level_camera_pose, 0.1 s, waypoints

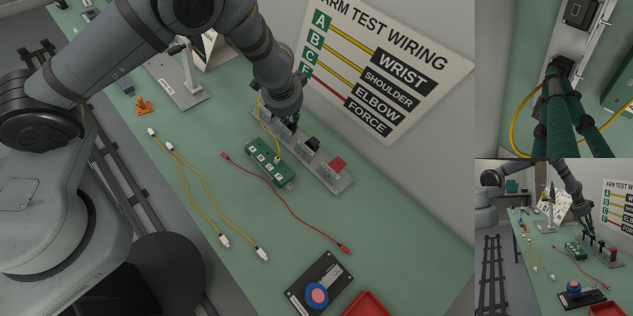R 179 606 486, 33 91 26, 18 21 -96, 19. Base. Camera 706, 1 87 49, 100 -1 0
R545651371533591526518521404019 B500500500

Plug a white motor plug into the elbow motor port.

R544651371533591526518521404029 B500501500
